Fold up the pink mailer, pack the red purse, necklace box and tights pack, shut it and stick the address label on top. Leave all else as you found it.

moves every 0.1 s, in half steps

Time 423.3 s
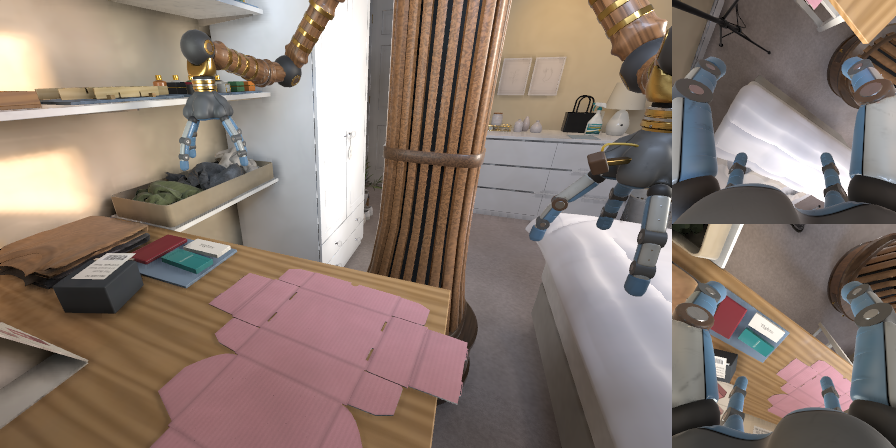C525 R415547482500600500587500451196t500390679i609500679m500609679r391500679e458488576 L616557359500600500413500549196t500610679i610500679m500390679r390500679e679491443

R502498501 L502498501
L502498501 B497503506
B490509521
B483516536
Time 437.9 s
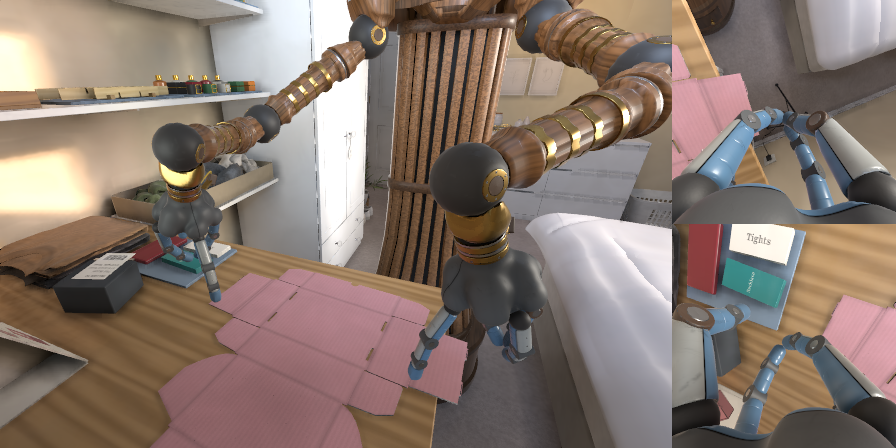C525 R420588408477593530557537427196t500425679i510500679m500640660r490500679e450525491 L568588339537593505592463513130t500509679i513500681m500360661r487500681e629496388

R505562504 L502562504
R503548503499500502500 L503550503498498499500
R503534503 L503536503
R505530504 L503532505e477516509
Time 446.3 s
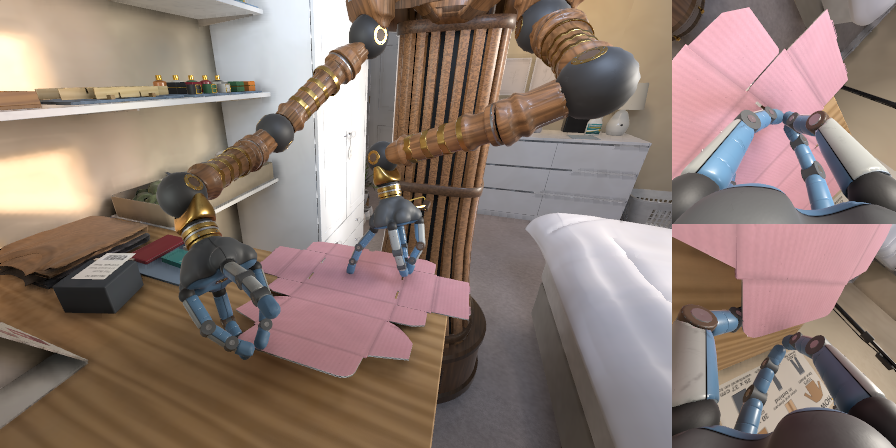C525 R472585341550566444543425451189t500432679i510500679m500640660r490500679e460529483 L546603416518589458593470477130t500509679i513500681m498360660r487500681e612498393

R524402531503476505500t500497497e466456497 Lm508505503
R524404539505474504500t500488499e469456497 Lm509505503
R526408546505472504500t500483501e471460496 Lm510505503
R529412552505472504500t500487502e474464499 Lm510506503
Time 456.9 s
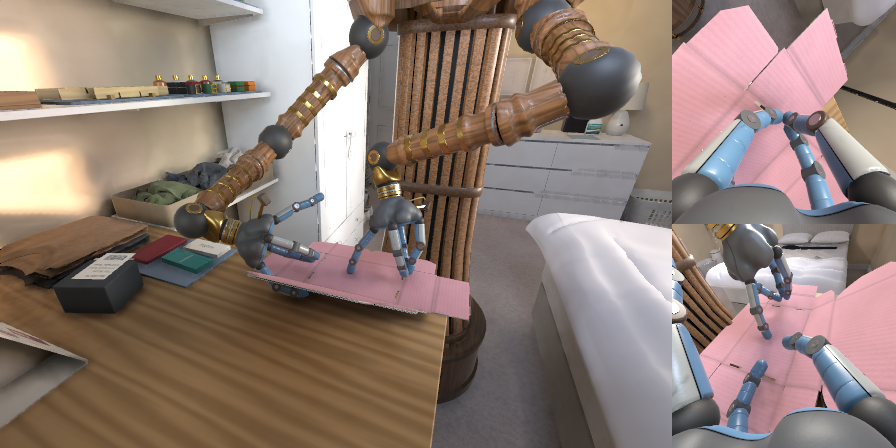C525 R489592414593536501474570434196t500351654i510500679m500587679r448500679e455541508 L546603416518589458593470478130t500509679i513500681m501360660r487500681e612498393

R514496536465500512500 Lm507514509
R512502532465500512500 Lm506514509
R514504530465500512500 Lm505513509
R514506530465500512500m500499500 Lm503513509
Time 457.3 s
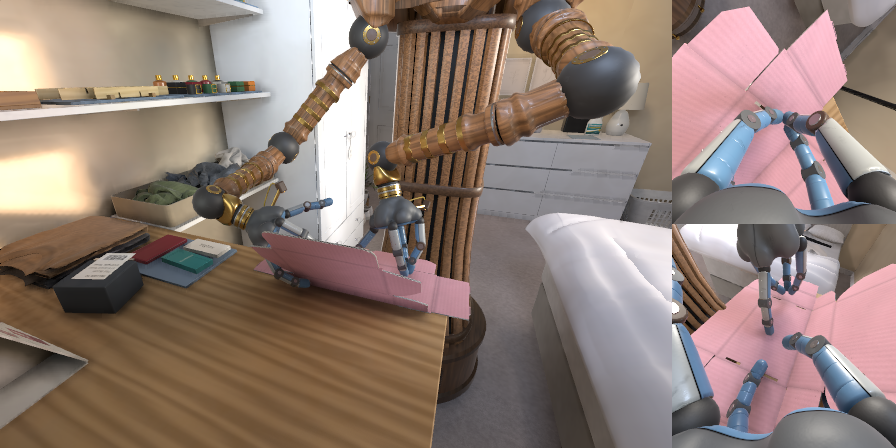C525 R492593421589544490467547418196t500351654i510500679m500588678r448500679e459549525 L546603416519589458593470478131t500509679i513500681m501359660r487500681e612498393

R514508530468500512500e524530561 Lm502514509
R512512529468498512500m500498501e527528558 Lm502515510
R512514529465498512500m500498502e535530554
R512516529465498512500 Lm504515510
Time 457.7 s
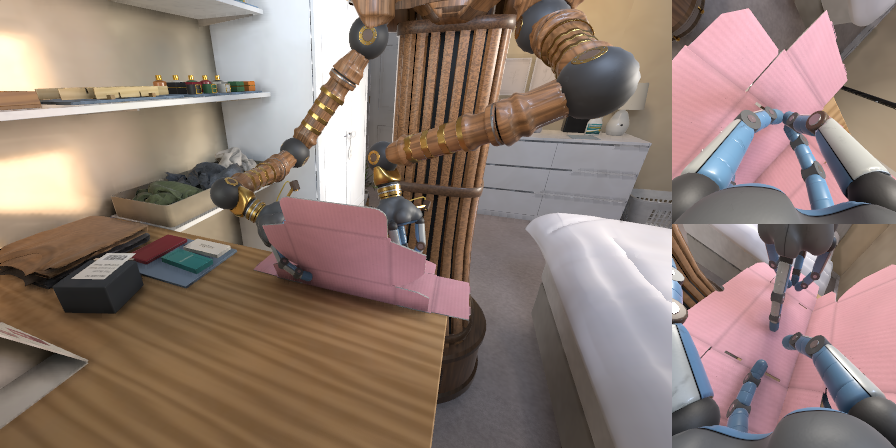C525 R494596427585549478464521409196t500351654i510500679m500588679r448500679e466556540 L547603416519589458593470477131t500509679i513500681m499359660r487500681e612498393

R512518523470500514500m500496502 Lm506515510
R508516515482500508500m501495501 Lm507515509
R505512507m501494500 Lm509515509
R504514501m501495499r493500502 Lm510515509
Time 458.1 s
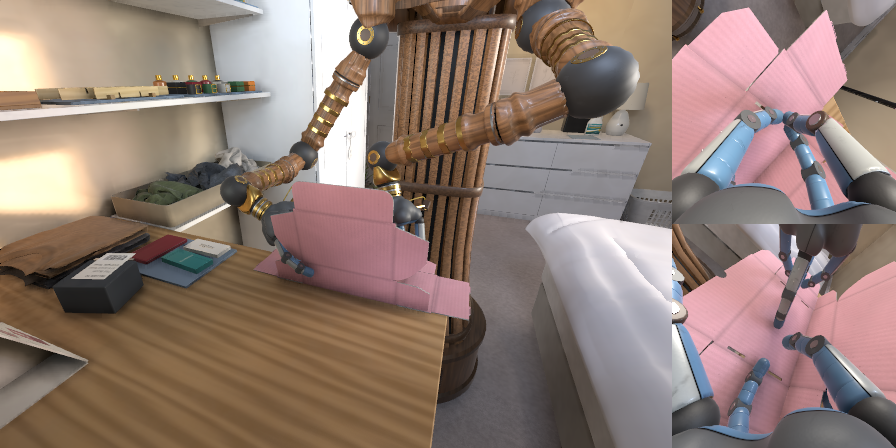C525 R494598429582551472463508407196t500351654i510500679m501587680r454500677e473561547 L546603416519589457593470478130t500509679i513500681m500360660r487500681e612498393

R506516500m500497499r487500503 Lm511514509
R507514501m497498498r483501503
Rm495498498r483502503 Lm509514509
Rm494496499r483503503 Lm507514509
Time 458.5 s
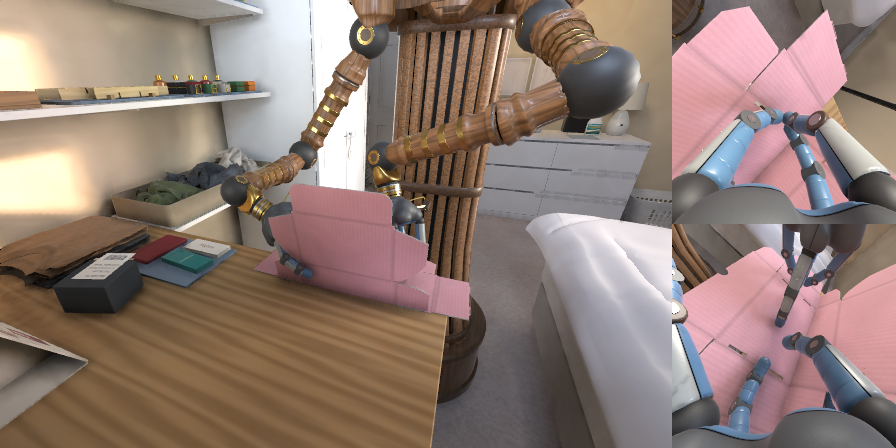C525 R494599429581552472463508407196t500351654i510500679m500589678r457499677e473560546 L546603416519589458593470479131t500509679i513500681m502359660r487500681e612498393

R507510501500500494500 Lm505515509
Lm504515509
L510510501m503514509
L503476508496500480500m502514509e453488512
L498442517496498480500e451472508
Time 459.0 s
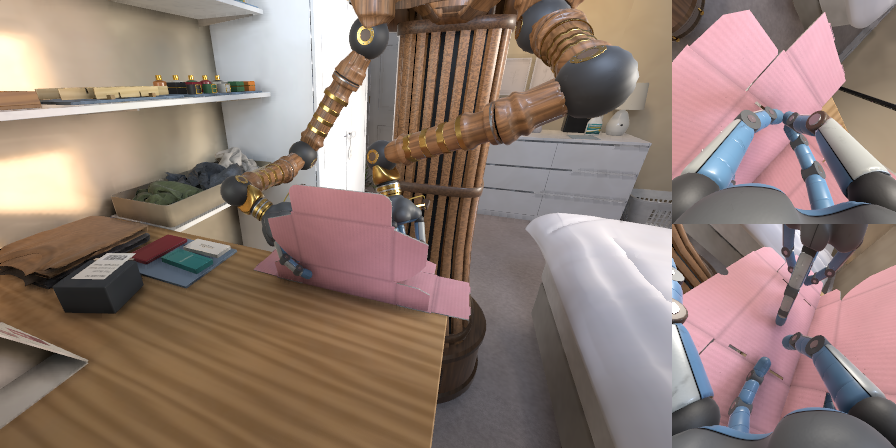C525 R494599429581552473463508407196t500351654i510500679m498589677r457499677e473561546 L547601417521588457592468479123t500509679i513500681m502367665r487500681e611497393

R507510501 L501436527499494489500m499501501e472476502
L512454535503490500500m498491494e500490497
L525490551509486508500m498489493e524516497
L532518564514482517500m499492494e543540500
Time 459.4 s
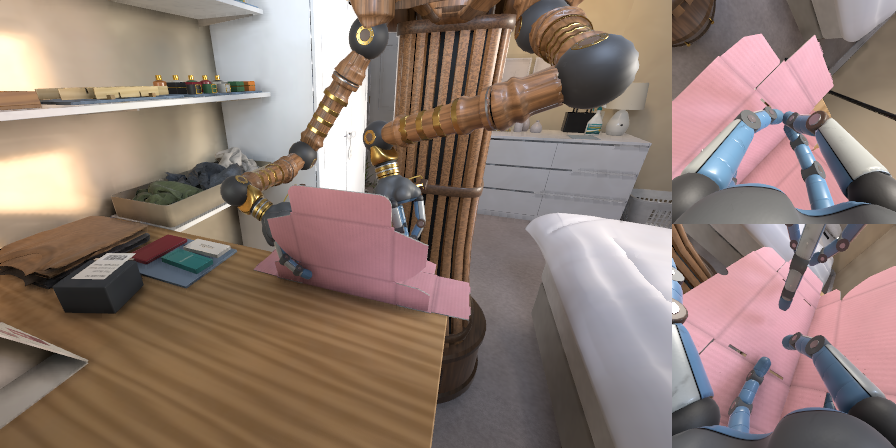C525 R494599429581552473463508407196t500351654i510500679m497589677r457500677e473561546 L548592425523589461594469484125t500509679i513500681m501364664r487500681e611495392

L534532574514480520500e554554502
L534534577516480522500m499498498e556556506
L531534577517480520500e557556510
L528534577516480522500e558558513
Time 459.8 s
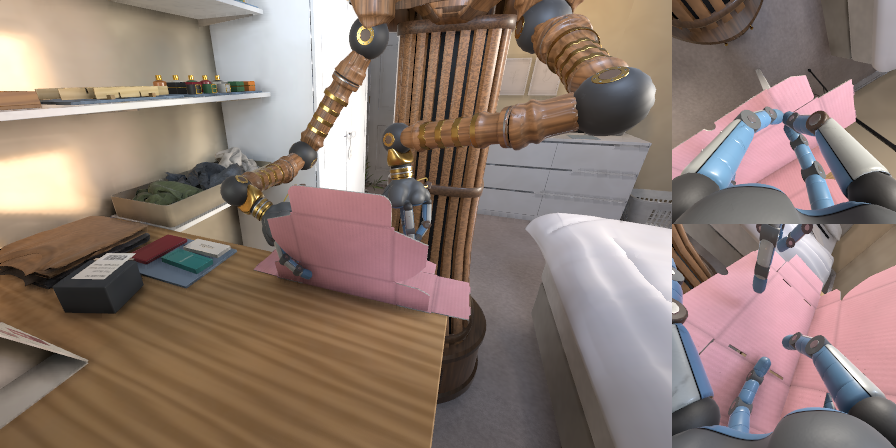C525 R494599429581552473463508407196t500351654i510500679m497589677r457500677e473560547 L555599441513596475599486496128t500509679i513500681m500362662r487500681e622507393

L526532580517480523500m500498499e559558517
L523532581517480523500e561560521
L521530579516480522500e560560525
L520530581516480522500e559556527
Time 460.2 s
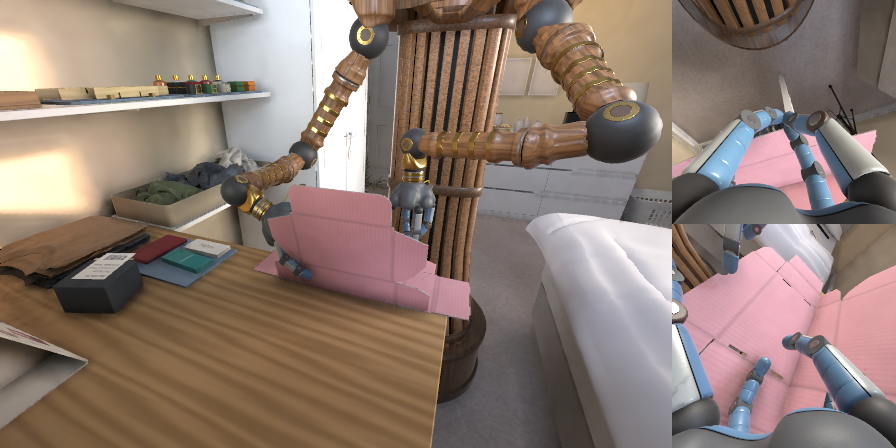C525 R494599429581552473463508407196t500351654i510500679m497589677r457500677e473560547 L559606459500599488599502511130t500509679i513500681m500360660r487500681e635520398

L516534577514480523500
L509540569513480522500
L494558550507482519500
L478576531501482517500
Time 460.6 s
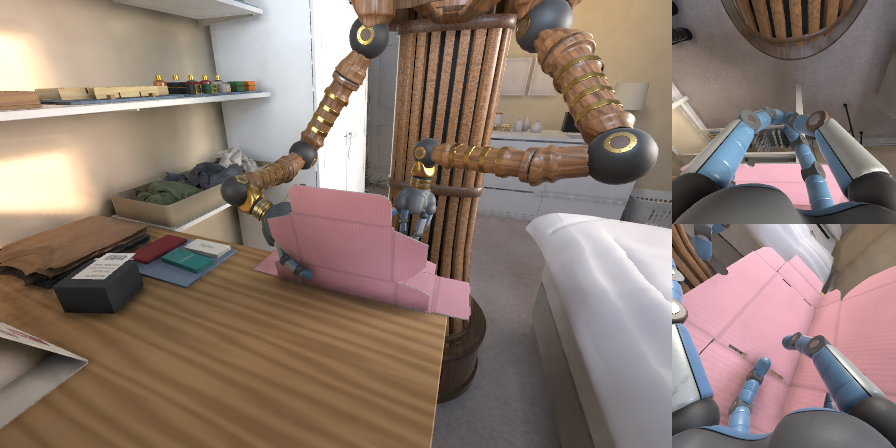C525 R494599429581552473463508407196t500351654i510500679m497589677r457500677e473560546 L560616474485599495595515526130t500509679i513500681m500360660r487500681e644533406

L472586520498484514500
L470580514497484513500e497546540
L477534496
L486482480
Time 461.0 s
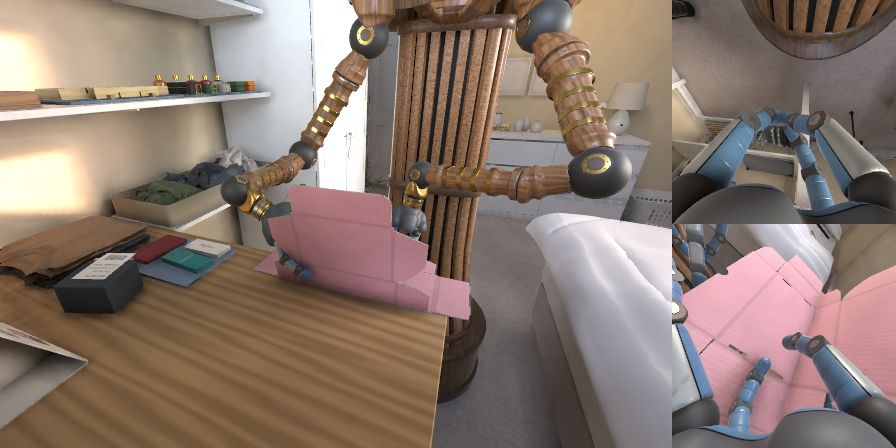C525 R494599429581552473463508407196t500351654i510500679m497589677r457500677e473560546 L553630477478597491590523536130t500509679i513500681m500360661r487500681e644542414

L493450475501500498500
L499438483502500494500
L496432478504498490500m498497498
L491430471505498485500m496494496
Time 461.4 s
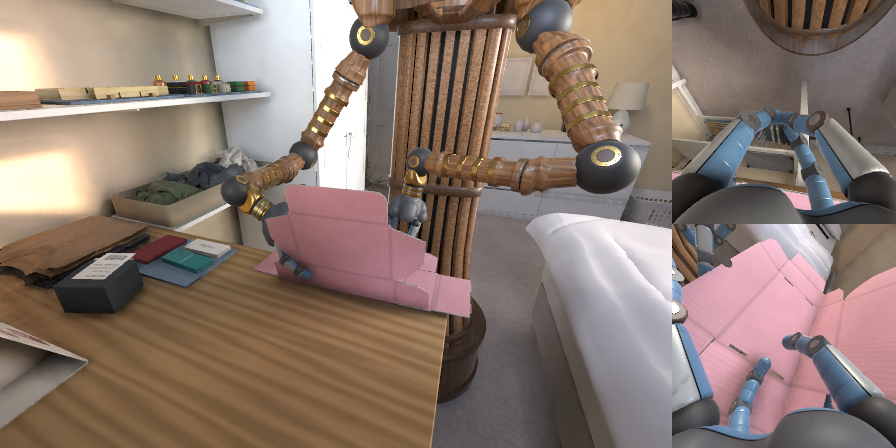C525 R494599429581552472463508408196t500351654i510500679m496590677r457500677e473561546 L552618472482598493591519536123t500509679i513500681m503367666r487500681e643538410

L487432463506498484500m493491493e477470475
L484438454506498484500m491488491e475466473
L482446447507496482500m490488491e476468476
L482454450507496482500
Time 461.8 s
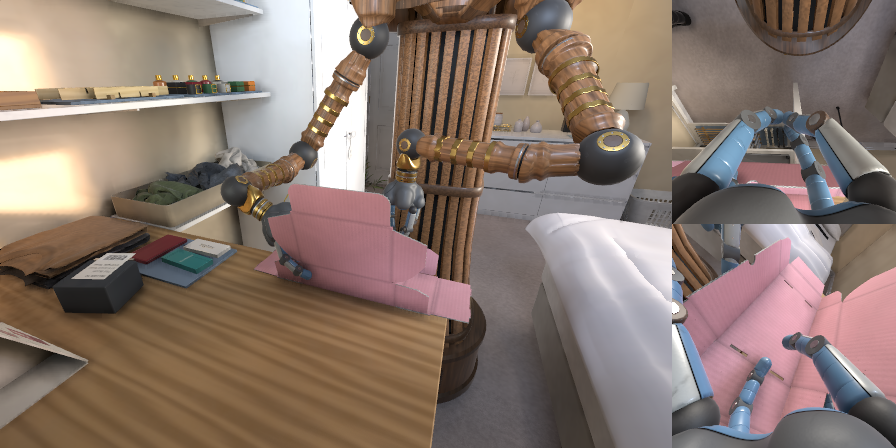C525 R494599429581552472463508407196t500351654i510500679m496590677r457501677e473561546 L550605464494600498593506536127t500509679i513500681m497362663r487500681e638531405

L489470470505496488500m497493495
L496488486m502495496
Lm506496497
Lm509497497
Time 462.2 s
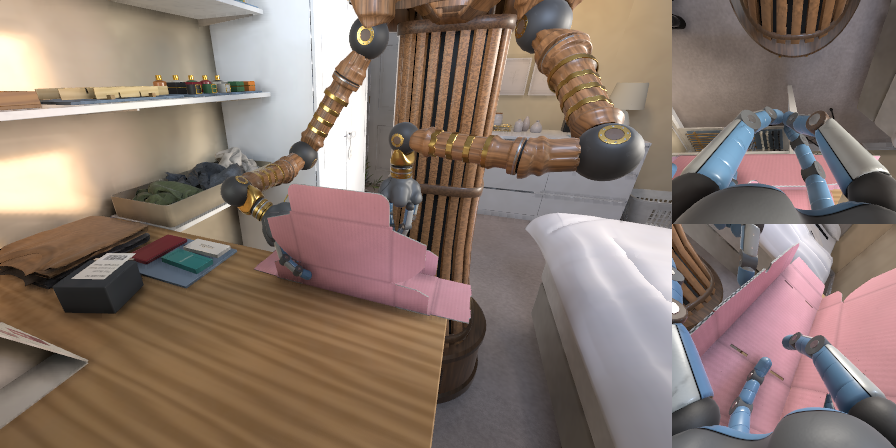C525 R494599429581552472463508407196t500351654i510500679m496590677r458500677e473561546 L549602460500600500593500536127t500509679i513500681m499363663r487500681e636529403

Lm508498498
Lm503499498
L501498498m496498498
Lm490497498
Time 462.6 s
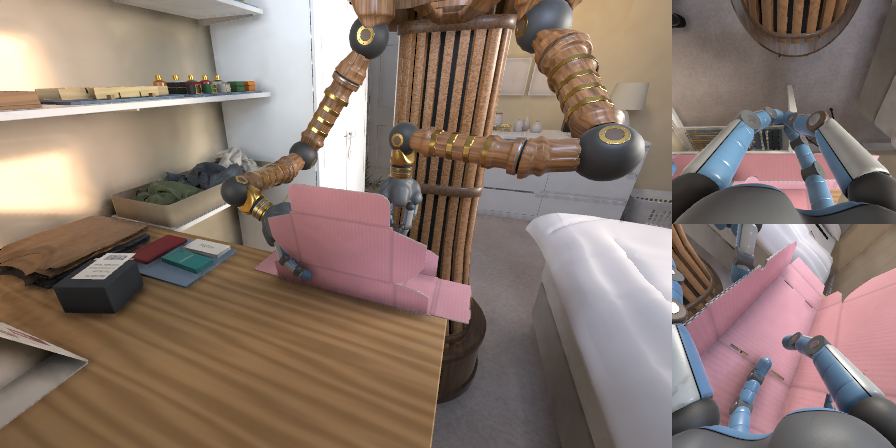C525 R494599429581552472463508407196t500351654i510500679m496590677r458500677e473561546 L548601460499600500593501537125t500509679i513500681m507365664r487500681e636529404

Lm490494496
Lm490493495
Lm490493495
Lm491493495
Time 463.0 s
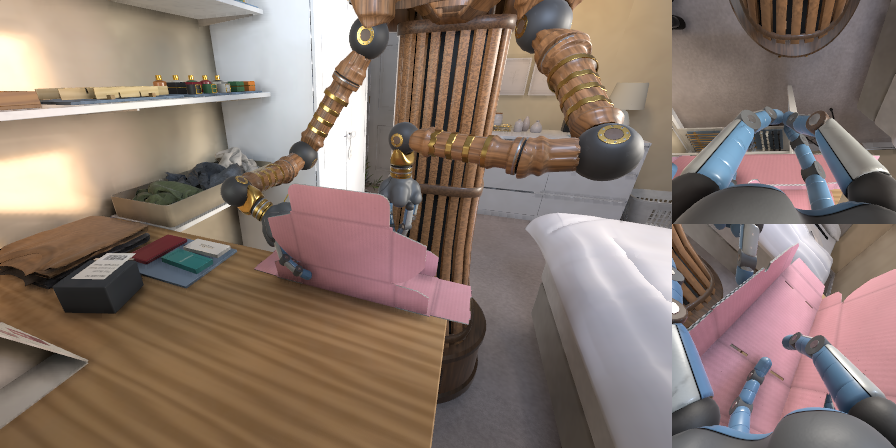C525 R494599429581552472463508407196t500351654i510500679m496590677r458500677e473561546 L549602461500600500593500536128t500509679i513500681m498362662r487500681e635529403

Lm494493495
Lm499494496
Lm503496497
Rt500515513m507495504r490500499 Lm507499498
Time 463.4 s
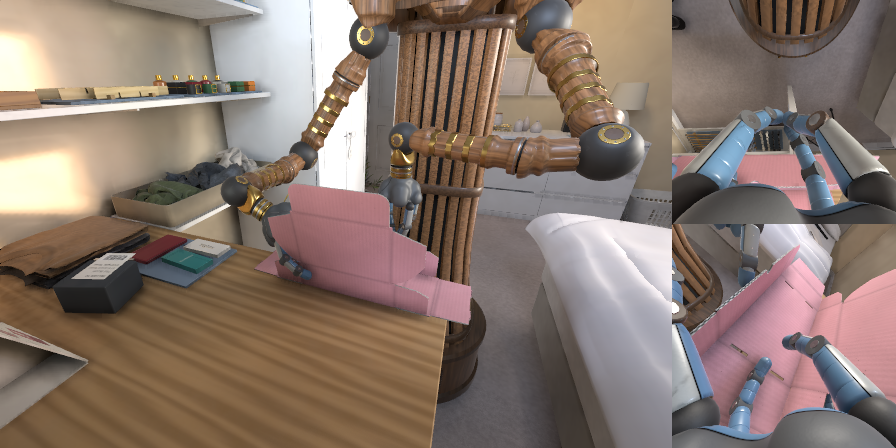C525 R494599429581552472463508408196t500351654i510500679m496590677r458500677e473561546 L549601461500600500593500536129t500509679i513500681m497361662r487500681e636529403

Rt500526519m511494504r492500498 Lm509500499
Rt500531519m512494503 Lm507501499
Rt500523511m510489502r487500502 Lm502500499
Rt500521507m504487501r484501504 Lm494497498
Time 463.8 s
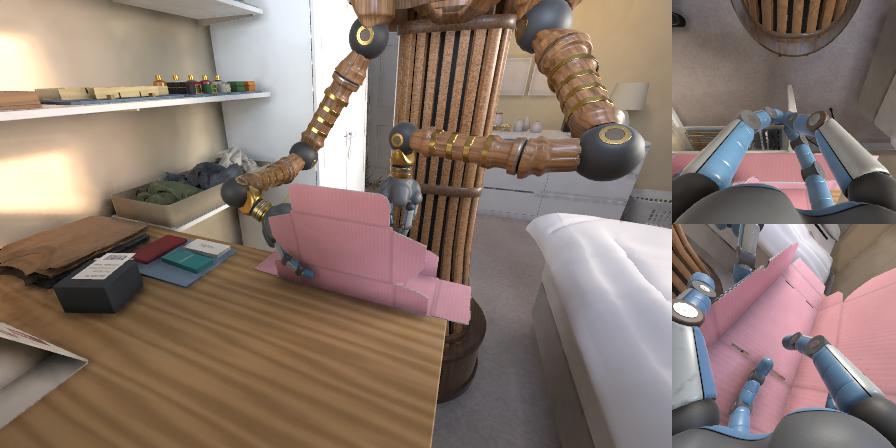C525 R494600429581551472463509408190t500381674i510500679m506590680r462501672e473561546 L548601460499600500593501537126t500509679i513499681m506364663r487500681e636529403

Rt500524507m498488501 Lm494496498
Rt500527506m491492500r484499505
Rt500527503m488497498r483497504 L502500501
hold
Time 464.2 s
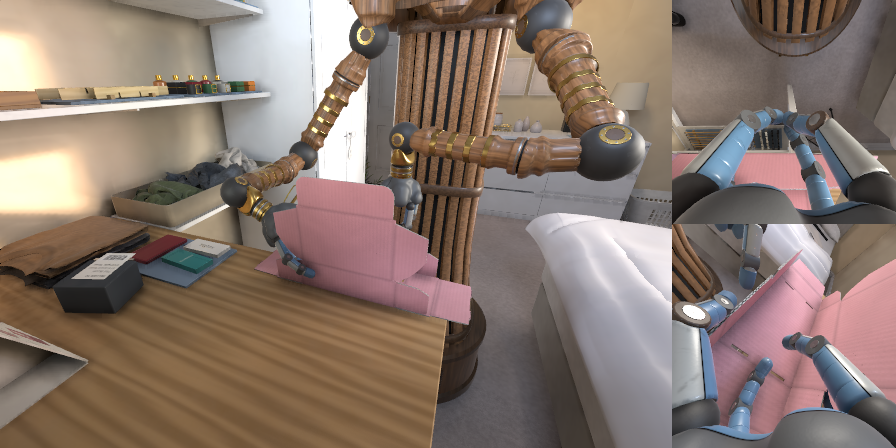C525 R494599429581551473463509407157t500409681i510500679m500586680r460501674e473561546 L548601460499600500593501537130t500509679i513500681m501360661r487500681e636529404

hold
hold
hold
L538498499500506497500
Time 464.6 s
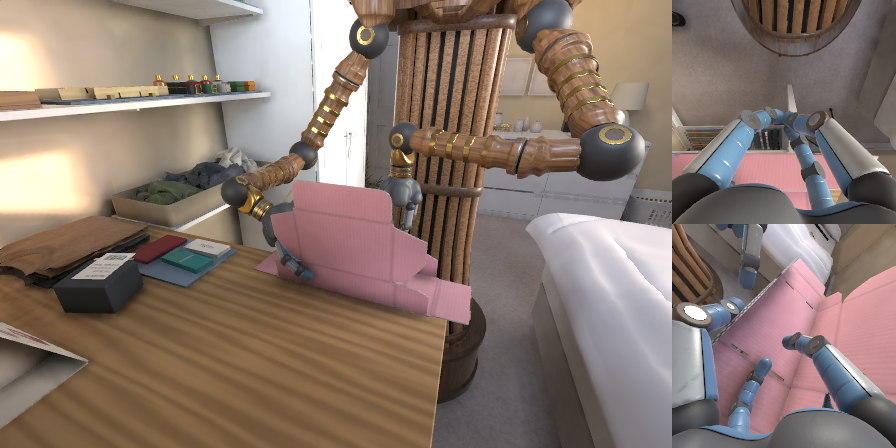C525 R494599429581552473464508407153t500415680i510500679m496588678r459500674e473561546 L548601460499600500593501537130t500509679i513500681m501360661r487500681e636529404

L573496495500512494500
L583492474501520493500
L577490450501528490500e554440465
L571490437500530487500
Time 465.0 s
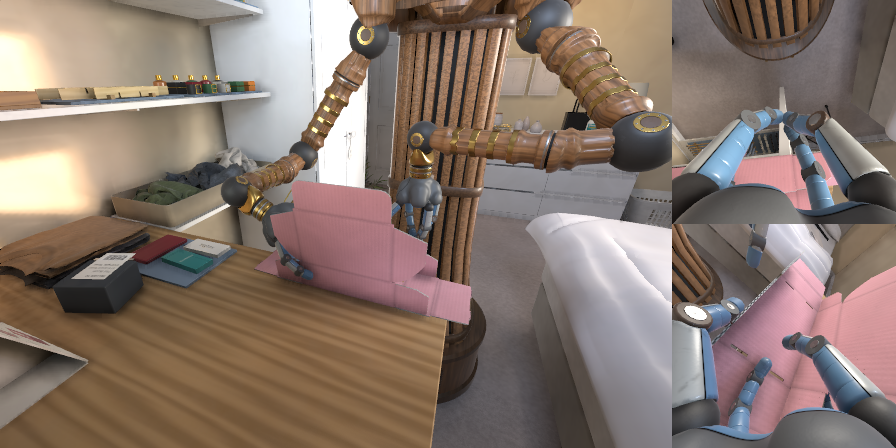C525 R495599429581552473464508407153t500416680i510500679m495588678r459500674e473561546 L564600454504600499597496523130t500509679i513499681m501360661r487499681e648521398

L568490434500532484500
L565488434500532484500
L562488435500532484500
L559488435499532486500
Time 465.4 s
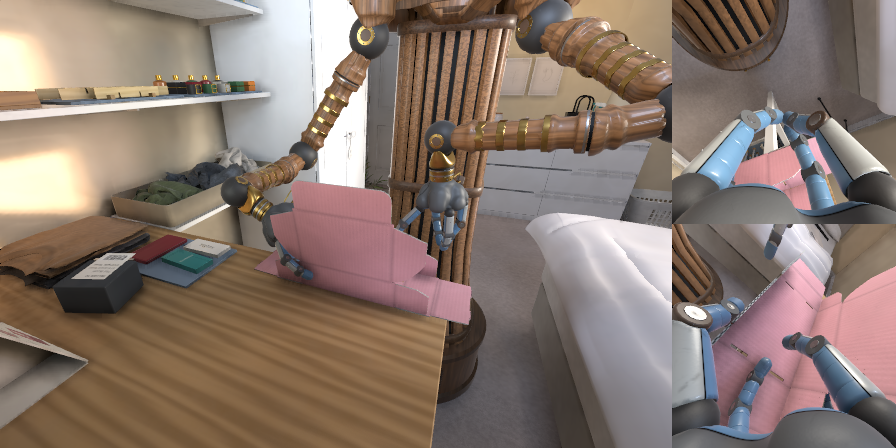C525 R495599429581552473464508407153t500416680i510500679m495588678r459500674e473561546 L577598442513599497599487502130t500509679i513499681m501360661r487499681e657507392

L555488434499532486500e525432480
L553490435499532486500e521432481
L551490435499532486500
L548490436499530486500
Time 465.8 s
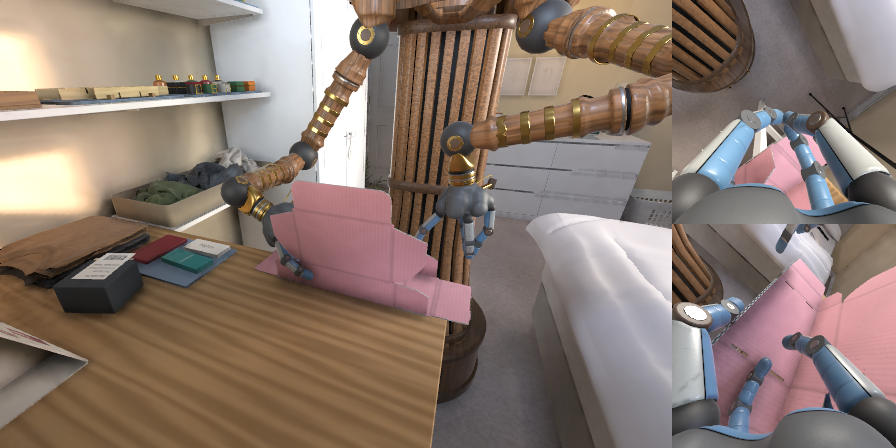C525 R495599429581552473464508407153t500416680i510500679m495588678r459500674e473561546 L590596425522597492594476475130t500509679i513499681m501360661r487499681e663493389

L543490442500528487500
L527494465499518492500
hold
hold
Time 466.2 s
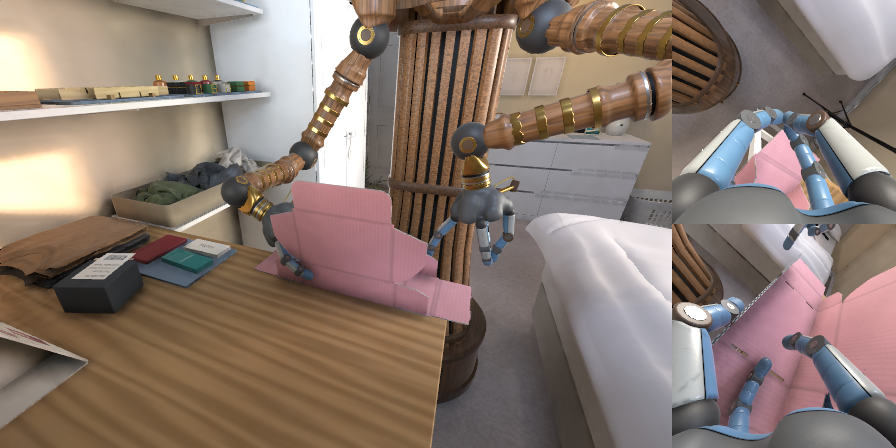C525 R495599429581552473464508407153t500416680i510500679m495588678r459500674e473561546 L597594416527596488588471462130t500509679i513499681m501360661r487499681e666486388

hold
hold
hold
L499498502
L497498500
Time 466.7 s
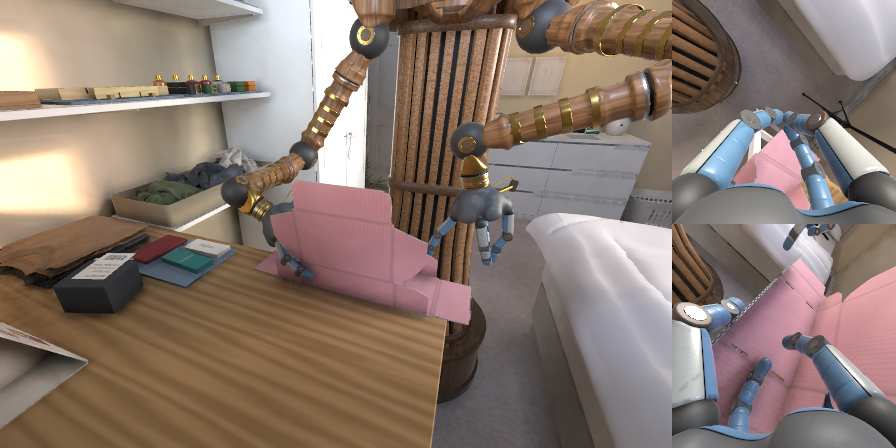C525 R495599429581552473464508407153t500416680i510500679m495588678r459500674e473561546 L596594417527596488588471463130t500509679i513499681m501360661r487499681e665486387

hold
hold
L502500501
L501500496
L498498472
